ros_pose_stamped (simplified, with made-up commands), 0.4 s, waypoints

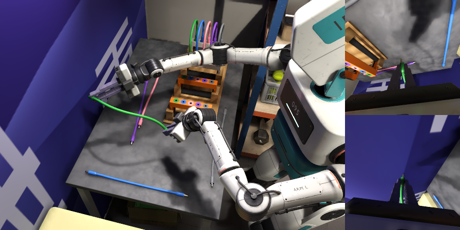R 800 -299 219, 94 23 -24, -30 26 -92, 13. L 531 -156 134, 41 -46 -79, 65 76 -11, 12. Base. Camera 622 580 1120, -9 -63 -77, -99 15 0
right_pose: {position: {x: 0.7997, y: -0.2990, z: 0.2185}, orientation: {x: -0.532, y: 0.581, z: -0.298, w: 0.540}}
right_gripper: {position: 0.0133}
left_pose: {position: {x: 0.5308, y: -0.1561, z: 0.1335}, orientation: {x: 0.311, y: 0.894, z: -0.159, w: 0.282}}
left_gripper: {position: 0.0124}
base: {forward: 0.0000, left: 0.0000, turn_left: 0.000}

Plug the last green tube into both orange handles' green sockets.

right_pose: {position: {x: 0.7996, y: -0.2989, z: 0.2186}, orientation: {x: -0.532, y: 0.581, z: -0.298, w: 0.540}}
right_gripper: {position: 0.0003}
left_pose: {position: {x: 0.5313, y: -0.1556, z: 0.1341}, orientation: {x: 0.311, y: 0.894, z: -0.159, w: 0.282}}
left_gripper: {position: 0.0004}
base: {forward: -0.0479, left: 0.0000, turn_left: 0.004}
